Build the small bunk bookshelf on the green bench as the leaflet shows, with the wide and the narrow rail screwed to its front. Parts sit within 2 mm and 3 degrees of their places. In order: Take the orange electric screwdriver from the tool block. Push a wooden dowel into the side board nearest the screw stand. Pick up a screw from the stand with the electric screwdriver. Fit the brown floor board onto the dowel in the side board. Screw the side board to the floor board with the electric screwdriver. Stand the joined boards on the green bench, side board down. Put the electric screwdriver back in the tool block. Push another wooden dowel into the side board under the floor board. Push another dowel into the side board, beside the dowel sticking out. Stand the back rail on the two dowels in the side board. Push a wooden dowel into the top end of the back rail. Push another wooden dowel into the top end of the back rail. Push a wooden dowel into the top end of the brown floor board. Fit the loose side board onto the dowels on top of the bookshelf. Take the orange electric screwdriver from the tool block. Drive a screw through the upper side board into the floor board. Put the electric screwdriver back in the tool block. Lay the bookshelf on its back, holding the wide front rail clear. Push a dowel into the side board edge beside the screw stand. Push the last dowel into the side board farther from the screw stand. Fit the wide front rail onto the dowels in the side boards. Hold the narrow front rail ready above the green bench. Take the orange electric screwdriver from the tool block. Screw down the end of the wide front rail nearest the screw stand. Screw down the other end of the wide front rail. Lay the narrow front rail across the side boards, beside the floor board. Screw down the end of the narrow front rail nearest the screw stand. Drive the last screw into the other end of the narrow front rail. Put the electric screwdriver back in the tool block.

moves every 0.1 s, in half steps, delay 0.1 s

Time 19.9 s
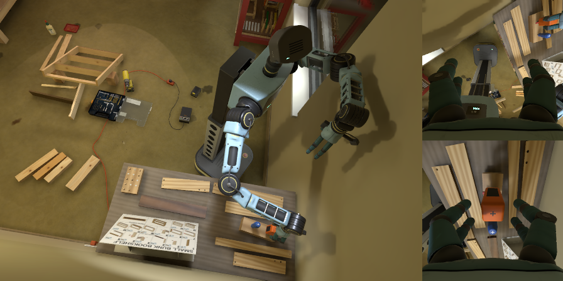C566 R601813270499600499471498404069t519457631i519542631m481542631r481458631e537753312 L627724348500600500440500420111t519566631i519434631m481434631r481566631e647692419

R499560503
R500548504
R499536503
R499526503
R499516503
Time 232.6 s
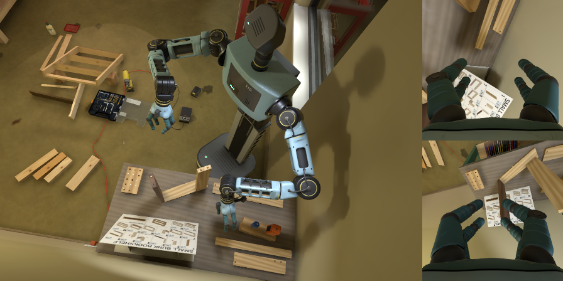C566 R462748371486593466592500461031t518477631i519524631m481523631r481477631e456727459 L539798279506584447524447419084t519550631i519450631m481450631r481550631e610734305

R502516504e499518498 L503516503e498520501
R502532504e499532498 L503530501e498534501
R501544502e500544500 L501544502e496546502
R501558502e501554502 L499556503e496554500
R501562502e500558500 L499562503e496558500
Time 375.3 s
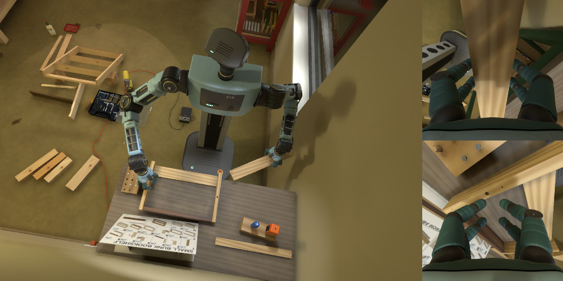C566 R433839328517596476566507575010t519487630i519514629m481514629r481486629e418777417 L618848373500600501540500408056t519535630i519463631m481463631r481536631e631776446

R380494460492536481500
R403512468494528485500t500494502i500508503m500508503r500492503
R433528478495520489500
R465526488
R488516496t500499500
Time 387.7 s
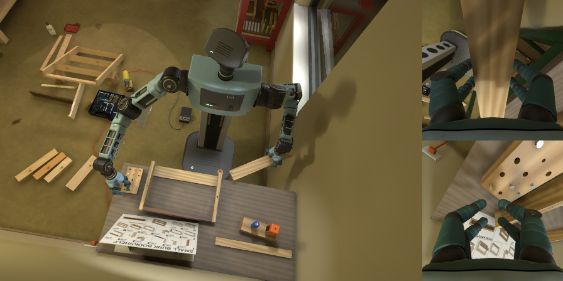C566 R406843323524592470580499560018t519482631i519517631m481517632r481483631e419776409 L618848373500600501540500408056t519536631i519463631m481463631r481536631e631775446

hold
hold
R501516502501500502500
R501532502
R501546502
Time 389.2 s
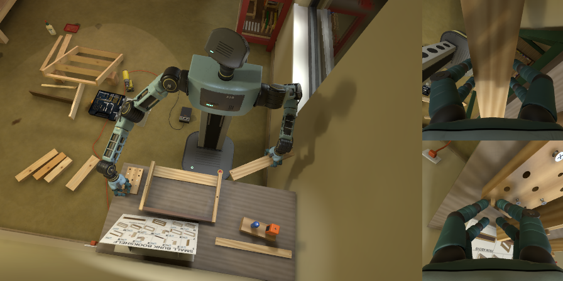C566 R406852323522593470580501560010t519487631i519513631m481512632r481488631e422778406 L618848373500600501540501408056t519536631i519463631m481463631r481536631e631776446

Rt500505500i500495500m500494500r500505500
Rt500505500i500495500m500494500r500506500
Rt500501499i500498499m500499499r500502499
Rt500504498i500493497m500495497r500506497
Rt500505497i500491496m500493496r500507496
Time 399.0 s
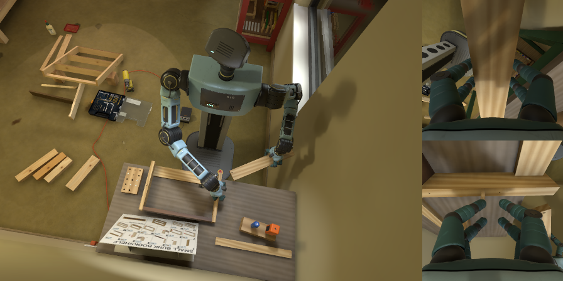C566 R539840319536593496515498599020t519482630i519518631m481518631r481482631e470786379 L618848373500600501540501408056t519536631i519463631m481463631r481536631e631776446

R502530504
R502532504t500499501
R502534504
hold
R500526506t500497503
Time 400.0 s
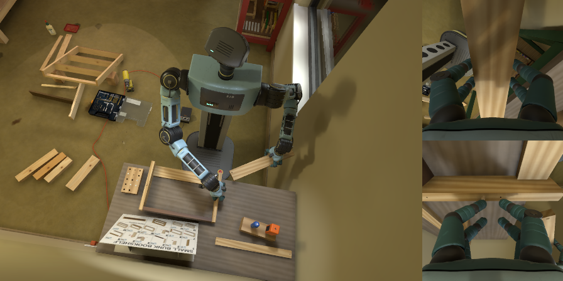C566 R539841319534594495515500599022t519481632i519518631m481518631r481482631e470786380 L618847370500600501540500408056t519536631i519463631m481463631r481536631e632777443

R497428499t501500500e493492492 L479456416e516538418
R497444503t500502498 L476452408e514538406
L476452408e510536401
L480456418
L483464431
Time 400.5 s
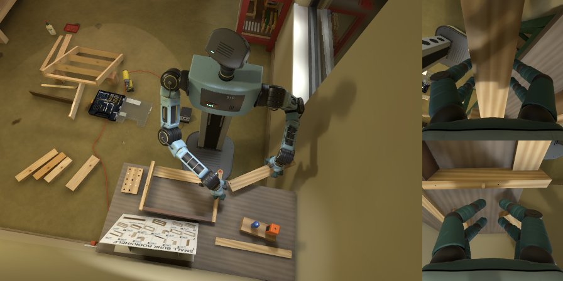C566 R539832319536593496515498599020t519482631i519518631m481518631r481482631e469785379 L613838351500600501540501408056t519536631i519463631m481463631r481536631e635785424

R498498501 L489476457
L494486481
hold
hold
hold
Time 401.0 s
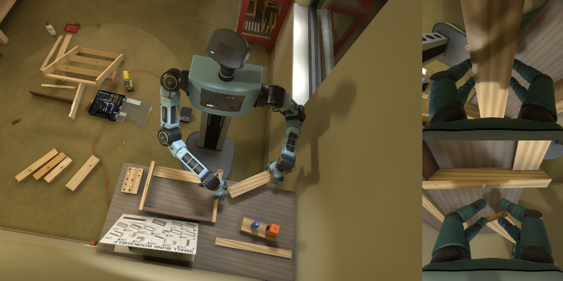C566 R539832319536593496515498599020t519482631i519518631m481518631r481482631e469785379 L612835345500600501540501408056t519536631i519463631m481463631r481536631e636786418

hold
B501496500
B505485500
B510470499
B514457498
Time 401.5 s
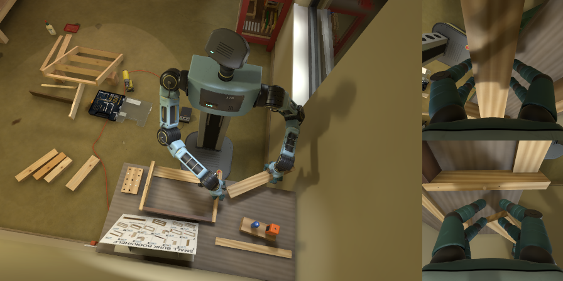C566 R531832318535594496515498599020t519482631i519518631m481518631r481482631e462785378 L604836344499600501540501408056t519536631i519463631m481463631r481536631e629786416

B516449498
B516449499
B514456499
B510468499
B505484499
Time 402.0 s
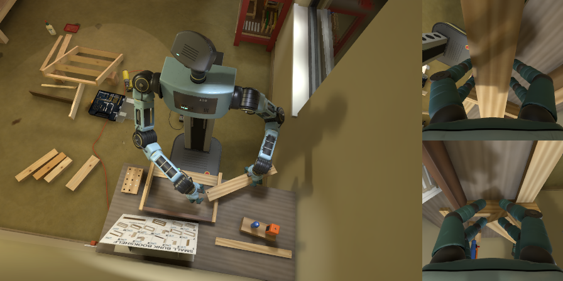C566 R505832314536593496516498599020t519482631i519518631m481518631r481482631e437785374 L579835340501600501539500408056t519536631i519463631m481463631r481536631e604786412

hold
hold
hold
hold
hold
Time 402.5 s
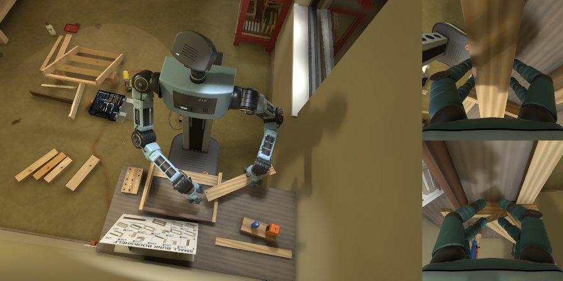C566 R507832314535593496516498599020t519482631i519518631m481518631r481482631e437785374 L580835340500600501539501408056t519536631i519463631m481463631r481536631e604786412

hold
hold
hold
hold
hold
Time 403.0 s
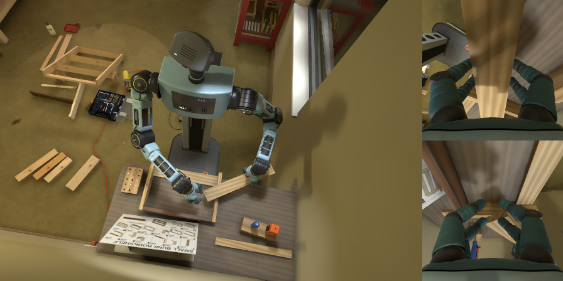C566 R506832314536593496516498599020t519482631i519518631m481518631r481482631e436785374 L580835340500600501539501408056t519536631i519463631m481463631r481536631e604786412

hold
hold
R470494510t500501500i500498500m500499500r500501500
R438488518t500512496i500482493m500483494r500517494
R403480526t500504500i500496500m500496500r500504500
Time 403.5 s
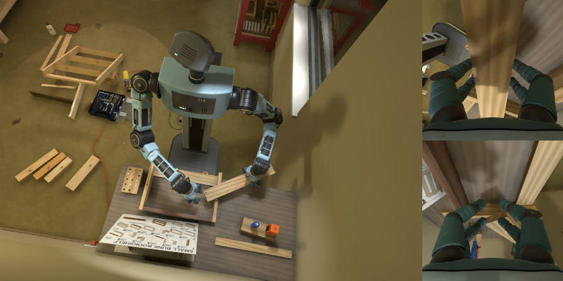C566 R500831315536593496516498599006t519488630i519510629m481510629r481489629e433786375 L580835340500600501539501408056t519536631i519463631m481463631r481536631e604786412

R382478533499500498500t500514494i500479490m500480491r500520491
R370476536t500497501i500505502m500505502r500495502
R366476537499498498500t500495502i500507503m500507503r500494503 L494496500
R366476537e407494557 L474496493500506500500
R366474537t500498501 L446496483498510501500
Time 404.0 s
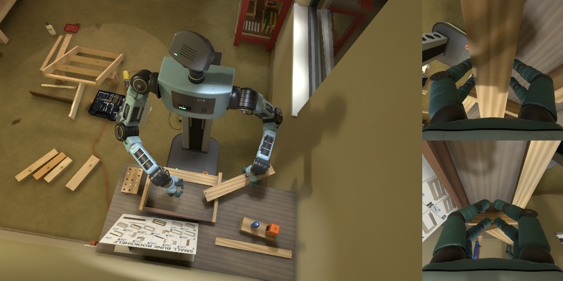C566 R476826322537593495516499599010t519486631i519512630m481512631r481488631e411787386 L578835339500600501538501408056t519536631i519463631m481463631r481536631e603786411

R366474537 L416494474498516501500
R365476535500498500500 L395492465499520503500e466530427
R365476535 L385490462499524503500e454534419
R370478536 L380490460499524503500e442534416
R388488532500500500500 L378490461499524503500e434530417
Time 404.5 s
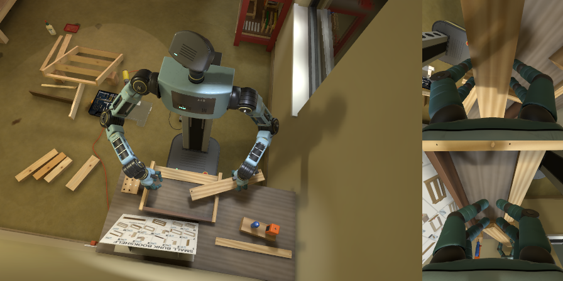C566 R445821330537593494515500599011t519486631i519514631m481514631r481487631e393781400 L555834331500600501523501403056t519536631i519463631m481463631r481536631e596792396

R414500526 L378492461499524503500e428526417
R448504515500500500500 L380492460499524503500e423520421
L381492457497524503500
L379492458497524503500
L380492460499524503500
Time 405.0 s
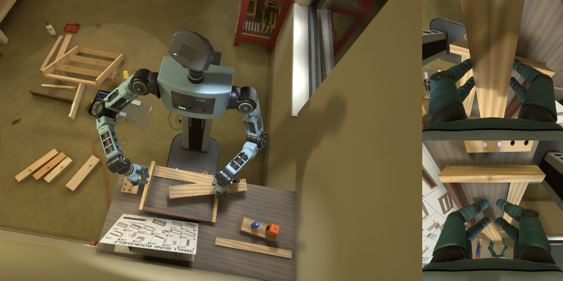C566 R436821332537593494515500599011t519486631i519514631m481514631r481487631e388777406 L531833323500600501507501400056t519536631i519463631m481463631r481536631e580796379

R502500504 L380490460499524503500
L381490462500524504500
L381494462498522505500e404482444
L388500463498522505500e407478451
L413520473497516503500
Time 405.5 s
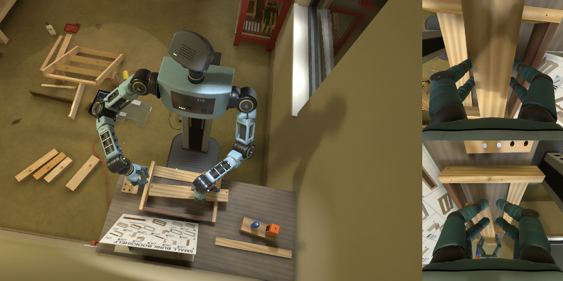C566 R436821332537593495515500599011t519486631i519514631m481514631r481487631e388777406 L503833313500600501488501401056t519536631i519463631m481463631r481536631e560793366

L446536485499510503500
L476534495
hold
hold
L503500503499500503500
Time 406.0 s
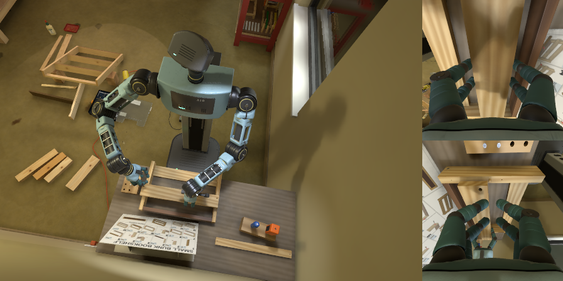C566 R436821332537593495515500599011t519486631i519514631m481514631r481487631e388777406 L498838312500600500485500401056t519536631i519463631m481463631r481536631e554792364

R501498502
hold
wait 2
R505498502 L504496500501500502500
hold
L504496500
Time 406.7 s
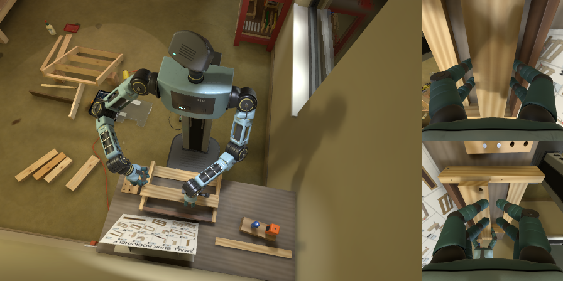C566 R436821332537593495515500599011t519486631i519514631m481514631r481487631e388777406 L498838312499600500485500401056t519536631i519463631m481463631r481536631e554792364

hold
hold
hold
L506500519
L509502537501502502500
L510504552
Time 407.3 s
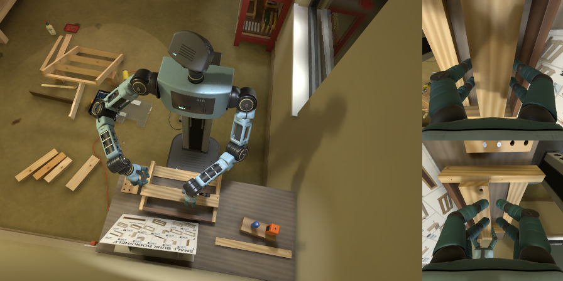C566 R436821332537593495515500599011t519486631i519514631m481514631r481487631e388777406 L499838314499600500485500401056t519536631i519463631m481463631r481536631e556793365

R503498503 L510506556
L510512552
L509516544503500501500
L508512529
Li500561457m500561457
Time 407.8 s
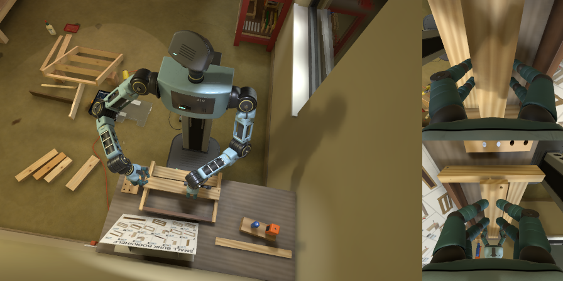C566 R436821332537593495515500599011t519486631i519514631m481514631r481487631e388777406 L501841324499600501484501401056t519536631i519463631m481463631r481536631e560796371

hold
L501498502
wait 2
L502504499498500501500
L502510499496500502500
L502514499
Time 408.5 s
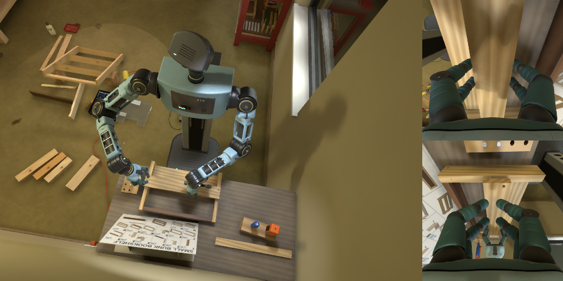C566 R436821332537593495515500599011t519486631i519514631m481514631r481487631e388777406 L500842324499600501484500401056t519536631i519463631m481464631r481536631e560796372

L503512501498500501500
L503508501
hold
hold
hold
L501506502
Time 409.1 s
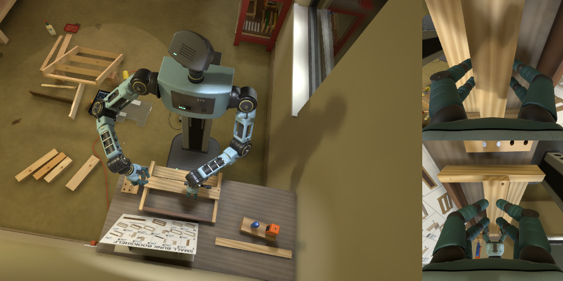C566 R436821332537593495515500599011t519486631i519514631m481514631r481487631e388777406 L501844324499600500484500401056t519536631i519463631m481463631r481536631e561796372

L501514502
L501520502
L501524502
L501528502
L501530502
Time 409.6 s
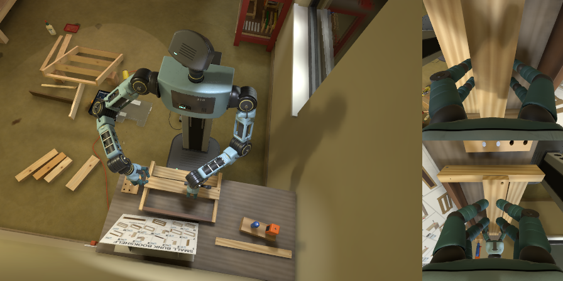C566 R436821332537593494515500599011t519486631i519514631m481514631r481487631e388777406 L501846324499600500484499401056t519536631i519463631m481464631r481536631e561796372

L503528501t500455480i500562460m500562460
hold
hold
R513516495 L503512501499500498500t500465487i500552475m500552475r500448475
R523534493 L503500501t500487498i500520496m500520496r500480496
R533548491 L503496501t500501500i500499500m500499500r500501500e498504505
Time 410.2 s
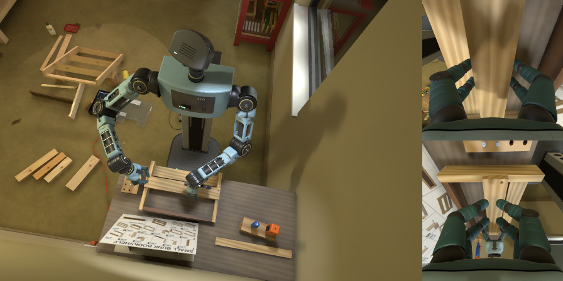C566 R438824332537593495515500599011t519486631i519514631m481514631r481487631e389779405 L501846324499600500484500401057t519536630i519463630m481463631r481536631e560796372

R535552495498500501500 L501494502t500503500i500497500m500497500r500503500
R528554499 L502476504t500505500i500496500m500496500r500505500
R519550503 L502454504t500514500i500488500m500488500r500514500
R510536503 L503440503t500512501r500512500
L503440501t500507501i500493501m500493500r500508500
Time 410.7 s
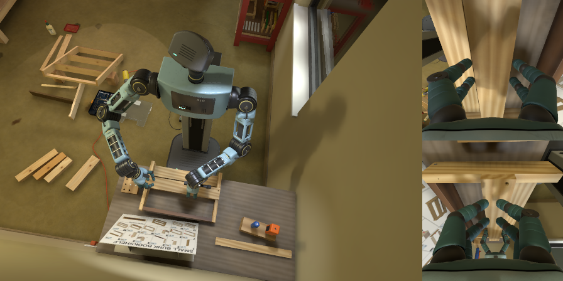C566 R443835331537593494515500599011t519486631i519514631m481514631r481487631e393783405 L501840324499600499484499401081t519549631i519451631m481452631r481548631e560796372

L503456501
hold
Li500501500
hold
hold
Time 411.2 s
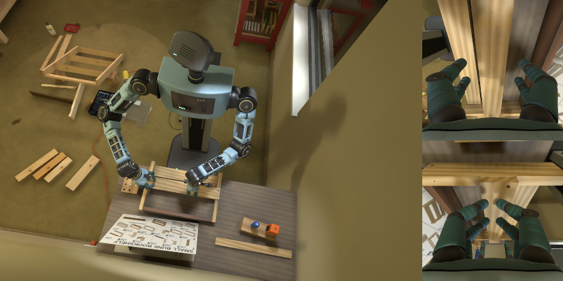C566 R443835331537593494515500599011t519486631i519514631m481514631r481487631e393783405 L501834324499600499484499401084t519550631i519450631m481450631r481550631e560796370

R501510502t500505500i500495500m500495500r500505500
R501520502
R501528502t500505500i500495500m500495500r500505500
R501530502t500505500i500495500m500495500r500505500
R501532502t500505500i500495500m500495500r500505500
R503532501t500504498i500492497m500492497r500508497
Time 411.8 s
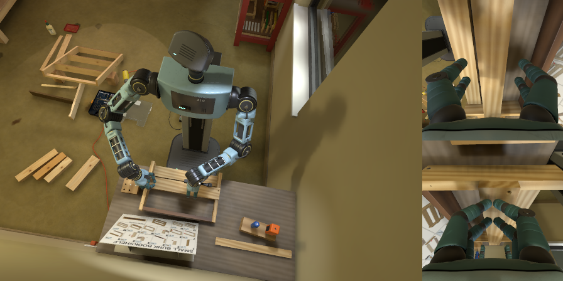C566 R443839331537593494515500599000t519493631i519508631m481508631r481493631e394784405 L501834324499600499484499401084t519550631i519450631m481450631r481550631e560796370

R503532501t500520488i500469480m500470480r500530480
R500532500t500532475i500455457m500455456r500545456
Rt500536468i500453445m500453442r500547442
Rt500535469i500453446m500453443
Ri500454447r500546443
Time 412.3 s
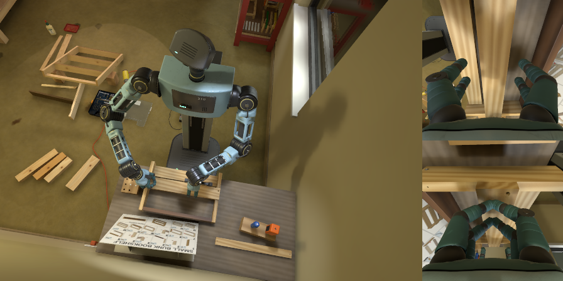C566 R443840331536593494515501599000t518496629i519504628m481505630r481496630e394784405 L501834325499600499484499401084t519550631i519450631m481450631r481550631e560796370

Rt501535470
hold
hold
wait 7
R498498501m500454444 L489498505502506510500
R496470502503502497500t501529478i500459461m500458457r500542457 L479494513501512519500
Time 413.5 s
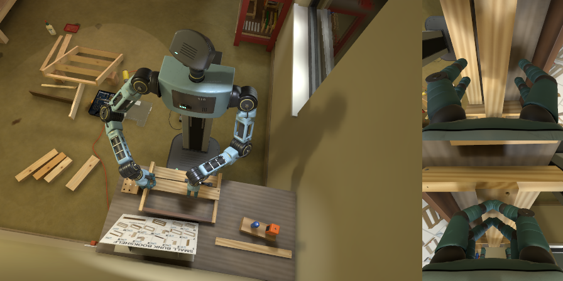C566 R443840331536593494515501599000t518496629i519504628m481505630r481496630e394784405 L501834325498600499483499401084t519550631i519450631m481450631r481550631e560796370

R479450506506510500500t500510493i500480487m500479485r500520485 L471488520499518530500
R460438514509522505500t500491501i500506500m500506499r500493499 L469484530497520536500
R444456521511532511500t500487502i500512502m500512501r500487501e475478519 L472484533495520536500
R434478524514538514500e478482520 L475486529496518532500
R427496521516540513500e480484521 L485492517
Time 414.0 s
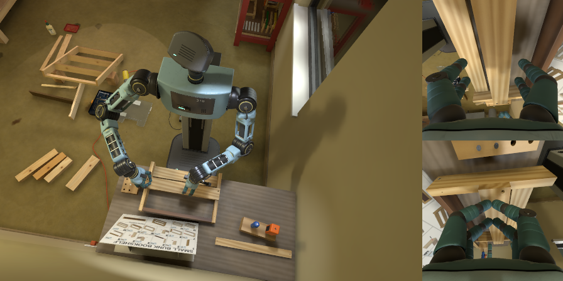C566 R435832333532595494528496596009t519486630i519511630m481511630r481488630e389780408 L494832329477597500472493404084t519550631i519450631m481450631r481550631e565798376

R423502518515540516500t500498501
R423504518515542516500r500499500
R424502520513542516500 L501500502501500502500
R425500522511542517500
R425500522509542518500
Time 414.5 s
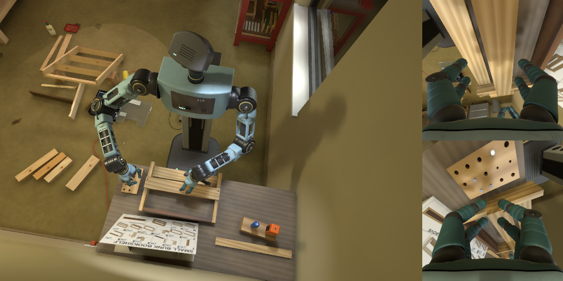C566 R417832337519598497560491580018t519483631i519517631m481516631r481483631e385775413 L493831331471596500469491405084t519550631i519450631m481450631r481550631e566798377

R424502520509542516500
R424502520507544517500
R424502520507544517500
R428502520505542517500
R434502518504538516500
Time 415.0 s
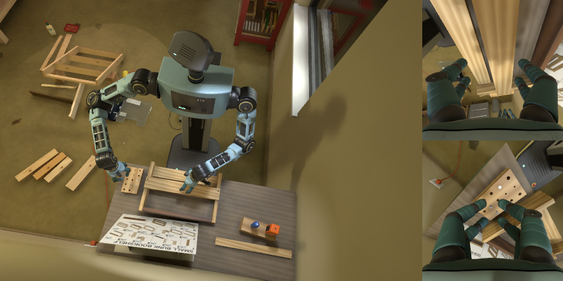C566 R401833341508600498581495559018t519483631i519517631m481517631r481483631e381770417 L493831331471596501469491405084t519550631i519450631m481450631r481550631e566798377

R446500515503532514500
R466500512
R485498506502510504500
hold
hold
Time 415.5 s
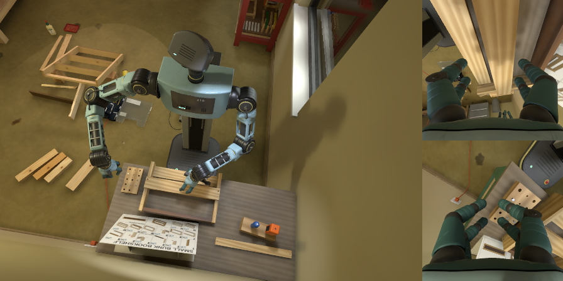C566 R392833343500600500590500543018t519483631i519517631m481517631r481483631e380768419 L493831331471596501469491405084t519550631i519450631m481450631r481550631e566798377

hold
B500500501
B500503508
B500508521
B500513537
B500517551
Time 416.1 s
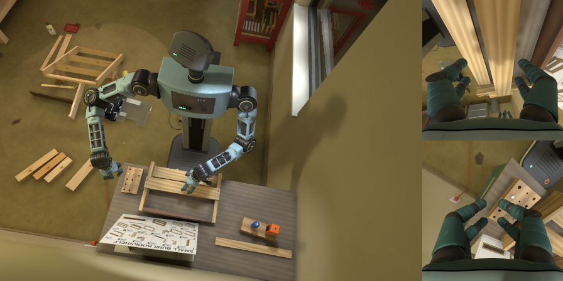C566 R397833339501600500588499547018t519483631i519517631m481517631r481483631e383768411 L498831330471596499473491404084t519550631i519450631m481450631r481550631e572798380

B499521562
B499524568
B499525572
B499525572
R499500503 B499524568
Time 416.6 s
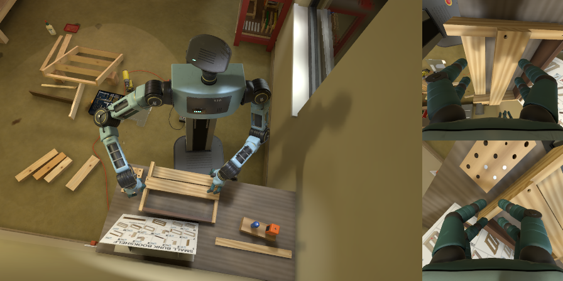C566 R435833316500600500575500567018t519483631i519517631m481517631r481483631e404768382 L535831332472596492497491400084t519550631i519450631m481450631r481550631e595798399

B500521560
B500517550
B500513537
B500508522
B500503510
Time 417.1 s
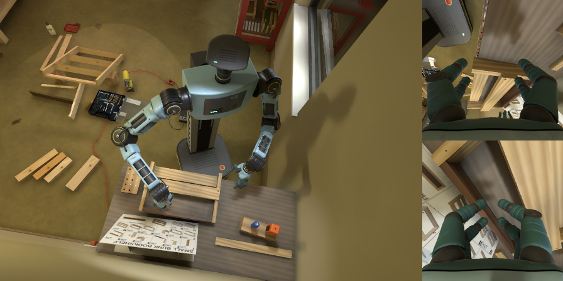C566 R467833305500600500561500579018t519483631i519517631m481517631r481483631e422768366 L562831339473596487515491402084t519550631i519450631m481450631r481550631e607798414

B501503512
B504508525
B507513541
R512496502499500503500 B509517554
B510521565
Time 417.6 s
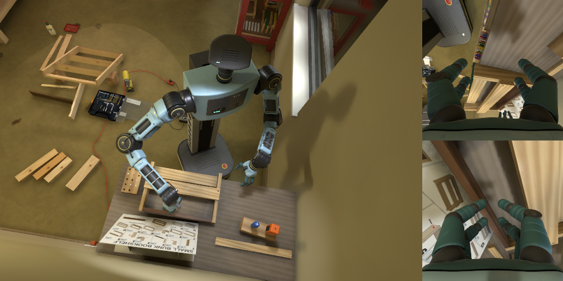C566 R482833299501600500553500585018t519483631i519517631m481517631r481483631e436768354 L574831342475596485524491403084t519550631i519450631m481450631r481550631e614798423

B511523571
B511523573
B510523571
B509521566
B508518558
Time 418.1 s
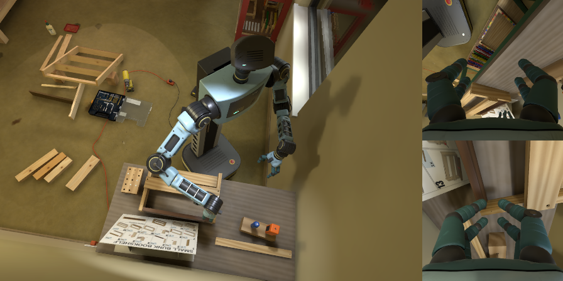C566 R532833292500600500529500596018t519483631i519517631m481517631r481483631e471768333 L610831357480596479549491413084t519550631i519450631m481450631r481550631e626798445

B507514547
B506510533
B503506517
hold
hold
